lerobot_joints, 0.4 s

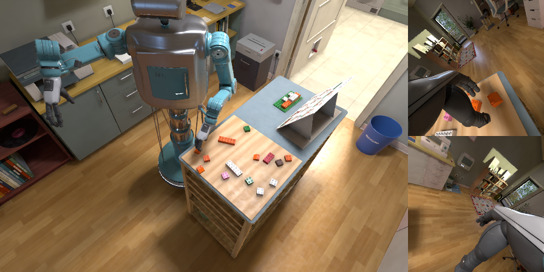R joints 79 55 -36 109 67 -105 38, 476 -318 442, 0 0 -100, 100 0 0, 96, tips 15 -12 123, 21 106 124, 4 106 125. L joints -14 13 -7 134 16 -79 -7, 326 185 80, 0 1 -100, -92 40 1, 52, tips 15 -13 125, 24 -81 125, 6 -80 125. Torso joints 432. Base. Camera 1047 257 1099, -60 -5 -80, -8 100 -1
{"right_j1.pos": 78.6, "right_j2.pos": 55.0, "right_j3.pos": -36.5, "right_j4.pos": 109.0, "right_j5.pos": 66.8, "right_j6.pos": -105.3, "right_j7.pos": 37.7, "right_grip.pos": 100, "right_thumb_x.pos": 15.0, "right_thumb_y.pos": -11.9, "right_thumb_z.pos": 123.1, "right_index_x.pos": 21.2, "right_index_y.pos": 105.6, "right_index_z.pos": 124.3, "right_middle_x.pos": 4.0, "right_middle_y.pos": 106.2, "right_middle_z.pos": 125.3, "left_j1.pos": -13.7, "left_j2.pos": 13.0, "left_j3.pos": -7.1, "left_j4.pos": 134.1, "left_j5.pos": 16.0, "left_j6.pos": -79.0, "left_j7.pos": -7.3, "left_grip.pos": 54, "left_thumb_x.pos": 15.3, "left_thumb_y.pos": -13.1, "left_thumb_z.pos": 124.6, "left_index_x.pos": 24.1, "left_index_y.pos": -80.6, "left_index_z.pos": 125.1, "left_middle_x.pos": 6.5, "left_middle_y.pos": -80.1, "left_middle_z.pos": 125.2, "t1.pos": 431.7, "forward.pos": 0.0, "left.pos": 0.0, "turn_left.pos": 0.0}

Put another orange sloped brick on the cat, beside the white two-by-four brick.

{"right_j1.pos": 78.5, "right_j2.pos": 55.1, "right_j3.pos": -36.4, "right_j4.pos": 108.9, "right_j5.pos": 66.8, "right_j6.pos": -105.2, "right_j7.pos": 37.6, "right_grip.pos": 100, "right_thumb_x.pos": 15.0, "right_thumb_y.pos": -11.9, "right_thumb_z.pos": 123.1, "right_index_x.pos": 21.2, "right_index_y.pos": 105.6, "right_index_z.pos": 124.3, "right_middle_x.pos": 4.0, "right_middle_y.pos": 106.1, "right_middle_z.pos": 125.3, "left_j1.pos": -11.8, "left_j2.pos": 13.4, "left_j3.pos": -12.0, "left_j4.pos": 130.0, "left_j5.pos": 14.8, "left_j6.pos": -75.7, "left_j7.pos": -6.7, "left_grip.pos": 54, "left_thumb_x.pos": 15.2, "left_thumb_y.pos": -13.9, "left_thumb_z.pos": 124.2, "left_index_x.pos": 24.1, "left_index_y.pos": -80.7, "left_index_z.pos": 125.1, "left_middle_x.pos": 6.5, "left_middle_y.pos": -80.1, "left_middle_z.pos": 125.1, "t1.pos": 431.5, "forward.pos": 0.1, "left.pos": -0.1, "turn_left.pos": 0.0}
